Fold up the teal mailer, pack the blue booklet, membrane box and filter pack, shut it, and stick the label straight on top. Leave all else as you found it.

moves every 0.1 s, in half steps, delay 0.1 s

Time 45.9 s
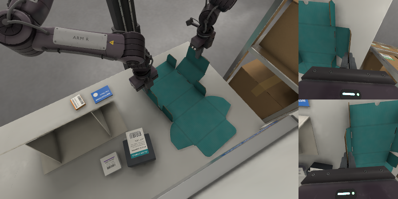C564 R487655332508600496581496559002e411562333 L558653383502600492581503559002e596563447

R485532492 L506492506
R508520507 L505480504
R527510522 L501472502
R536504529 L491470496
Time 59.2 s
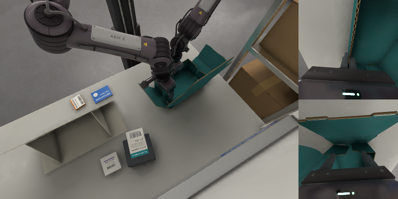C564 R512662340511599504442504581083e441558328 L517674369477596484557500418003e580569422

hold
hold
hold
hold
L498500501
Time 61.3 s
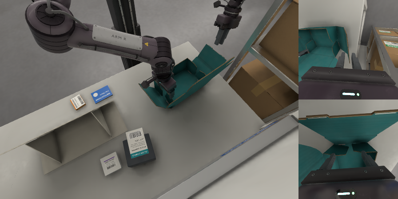C564 R513662340511599504441503581084e441558328 L586644395485591461583533545021e599548488

L535582511484478525507
L502604495481492528500
L468582478483500523516
L443530465489500513500
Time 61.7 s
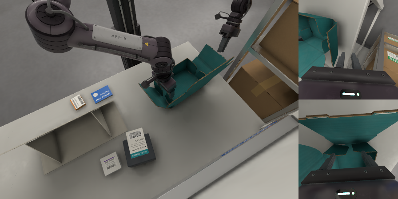C564 R513662340510599504441503581084e441558328 L589663394472581448570554547030e598556486

L433484454495500507516e504508478
L432464457e506496481
L435462458500502500510e505498479
L432472457503502501500e506504468
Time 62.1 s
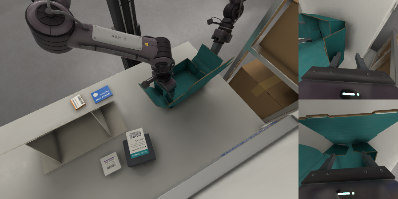C564 R513662340511599504441503581084e441558328 L573657384470579447568557546056e599556482

L430484453505504502504
L428498454506504499500
L435514450510504493500
L447530447513502486500
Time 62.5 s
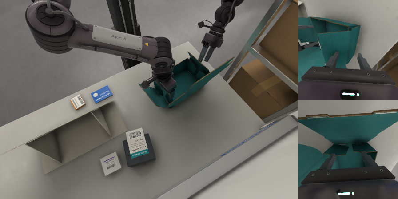C564 R513662340511599504441503581084e441558328 L560657375470582451570554547060e599560470

L465534455513498477497
L483524473511496465500
L498518488510494459492e490504438
L503520494509494457500
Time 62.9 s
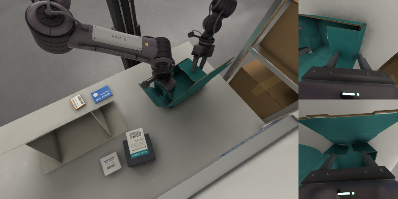C564 R513662340511599504441503581084e441558328 L556663368495591459580528553055e597564454

L505524493508496455484
L506528494506496456500
L504532495505498466485
L504540500506500481500
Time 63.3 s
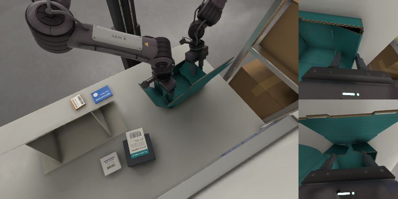C564 R513662340510599504441503581084e441558328 L558667368521590463583504556036e592568442

L502546504505500493490e484516479
L507554510504500500490
L514560513505500502490
L518558517
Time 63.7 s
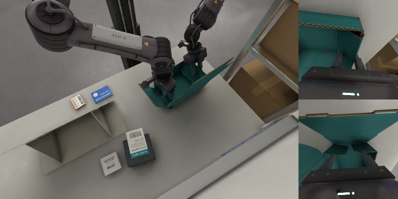C564 R513662340510599505441502581084e442558328 L558670367524589461583502556037e591569440

L520552521509500500490
L520548521508500498490
L520544521510500497490
hold
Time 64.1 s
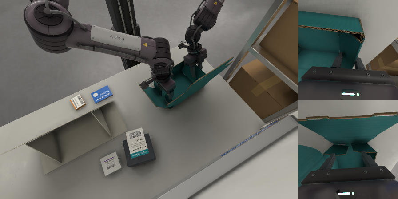C564 R512662340511599505441502581083e441558328 L558671367522589461583504556035e591569441

L520542521
hold
hold
L520540521509500495490
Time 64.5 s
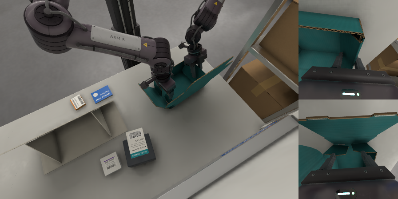C564 R512662340510599505441502581083e441558328 L558671367522589461583504556034e591569442

hold
hold
hold
L517536520510500497490
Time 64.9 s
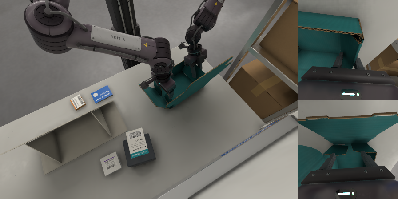C564 R512662340510599505441502581083e441558328 L559672368523589461583503556031e591569442

hold
hold
hold
L517534518510500497490
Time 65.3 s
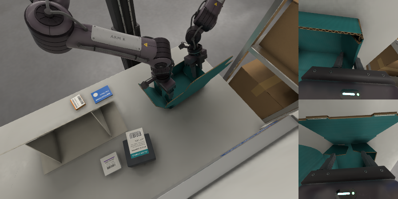C564 R512662340510599505441502581083e441558328 L559672368522589461583503556029e591569442

hold
L515532519504500503490
L515532519498500510490
L514530518505500504490
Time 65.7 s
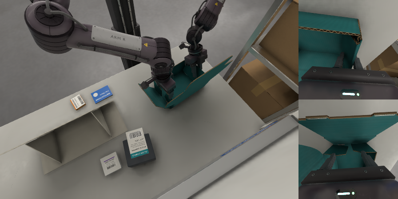C564 R512662340510599505441501581082e441558328 L559673368518589459583509555026e593569444

L514528518513500491500
L514528518517500482490
L511526517517500480490e476516463
L511526517511500490490
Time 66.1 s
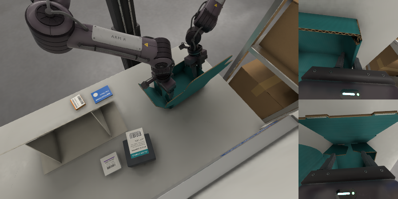C564 R512662340510599506441501581082e441558328 L559673368526590464583499556024e590570440

L510526515504498503490
L510524515502498504490
L510524515506498499490
L510522515507500496490
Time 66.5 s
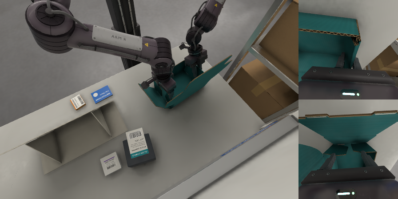C564 R512662340510599506441501581082e442558328 L560674368523590463583502556021e591570441

L510522515505500497490
hold
L507522514506500499491
L507520514506500499491
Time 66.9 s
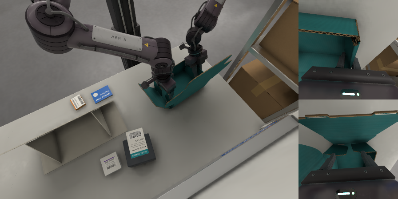C564 R512662340510599506441501581082e441558328 L560674368523590462583502556017e591570441

L507520512506500499491
hold
hold
hold
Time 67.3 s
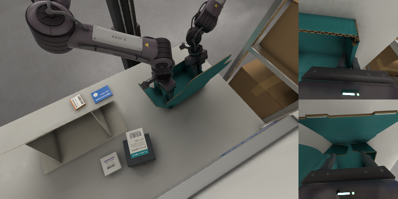C564 R512662340509599506441501581082e442558328 L560674369523590463583501556015e591570441

hold
hold
L504520512499500507500
L504518512496500514500
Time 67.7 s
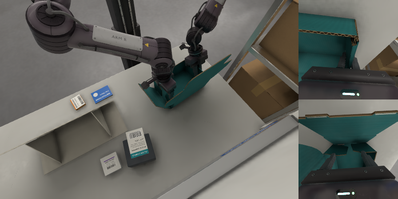C564 R512662340509599506441501581083e442558328 L560674369522590462583504556014e592569442

L504518512502500504500
L504518512512500489500
L504518512517500484500
L503516510513500486490e481512469
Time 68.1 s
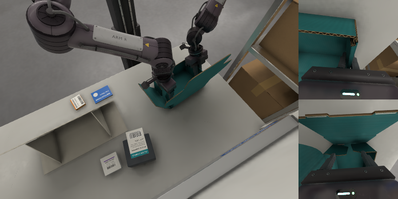C564 R512662340509599506441501581082e442558328 L560674369525590465583498556014e591570441

L503516510507498496500
L500516509500498504494
L500512509498500505494
L500512509501500502495
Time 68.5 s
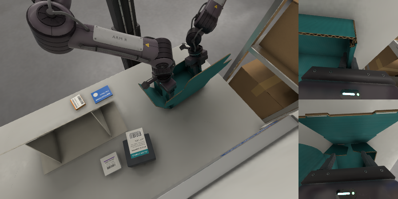C564 R513662340509599506441500581082e442558328 L561675369524590464583501555009e591570441

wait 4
L499512507503498501506
hold
hold
L499516507
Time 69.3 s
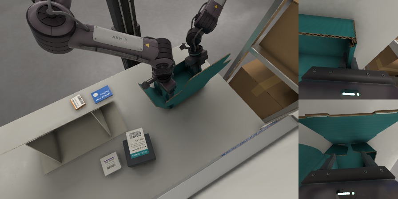C564 R513662340509599506441500581083e442558328 L561675369524590464583500556009e591570441

L499520507
L499524507
L501530506
L501534506
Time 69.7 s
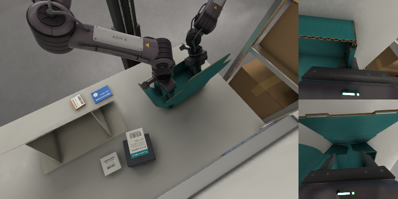C564 R513662340509599506441500581083e442558328 L561677369524590464583500556009e590571440

L501536506
L501534506
L503532505500500500500
hold
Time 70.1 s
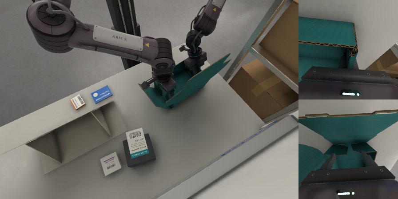C564 R512662340509599506441500581083e442558328 L560679370523591465583500556009e589572440

hold
hold
hold
hold
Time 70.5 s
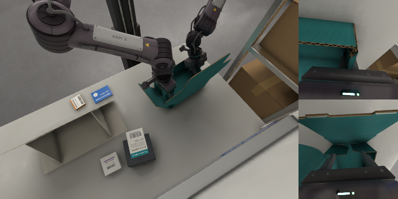C564 R512662340509599506441500581083e442559328 L560679370523591466583500556009e589572440

hold
R489486508498504501478 L502518504
R482456514500512500467 L506508506e503496501
R491438514502534495500 L518504522e511488512
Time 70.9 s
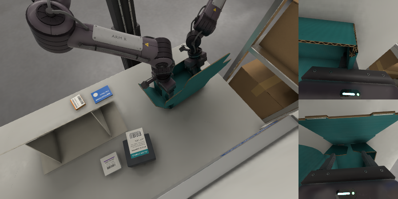C564 R511660341509599506443500582084e439557327 L560679370523591466583500556009e590572440

R492438515503556494460 L532504540e518484529
R492440515503566494466 L538506550e521482539
R494442514505568493472 L541506551e519484540
R491450509507566492500 L540506549e519484540
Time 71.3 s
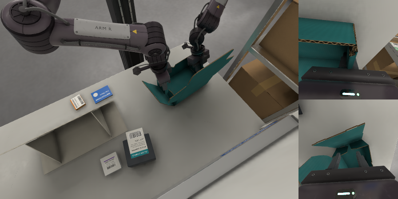C564 R509646343516599503482499598036e429554327 L567679377523591466583500556009e594568448

R488462504511566490497 L540506546e516484539
R480484497515564490500 L541506544e514484540
R472502490519564488497 L536506542e511486537
R469508489520564487500 L524506528
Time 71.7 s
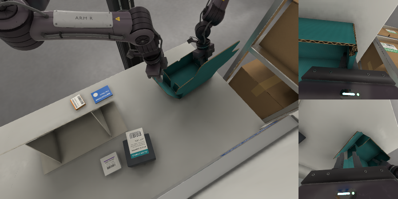C564 R506640343525597502532490594023e416554329 L575679386523591466583500556009e598564456

R471508488520562487497 L509506513
R470510486520562487500 L504506507
R472514485522560486500
R474542489520542483500
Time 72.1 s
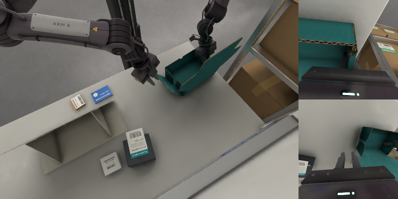C564 R499642340536593503570471565020e402554335 L576678388523591466583500556009e598563457

R480576492518522479509
R496598502518508475500e494526510
R516600514517500473518
R539552527511498478500
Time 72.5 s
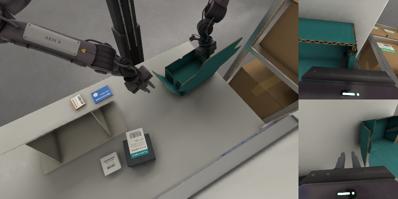C564 R497659339551585510573451548029e399560338 L576678388524591466583500556009e598563457

R555496539505498488512
R562466544502500495500
R560464545502500499509
R560472545501498502500
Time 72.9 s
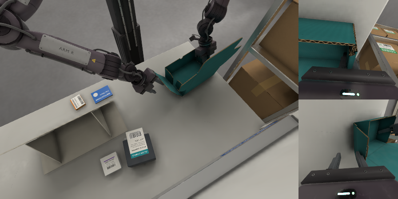C564 R508659347558580514568443545054e404564337 L576678388523591466583500556009e598563457

R563482546502496504503
R565494545503496505500e569520481
R564506543499498507500
R561522538489502510500
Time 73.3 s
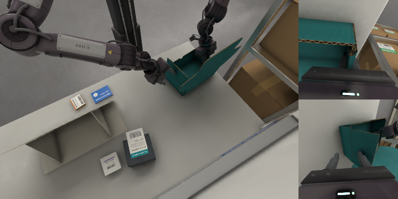C564 R524657357554583516570445546059e418569333 L577678388523591466583500556009e598563457

R556532529479506511500
R539528513470506516500
R517522502465506523497e585516503
R507518496461508525500e587512506
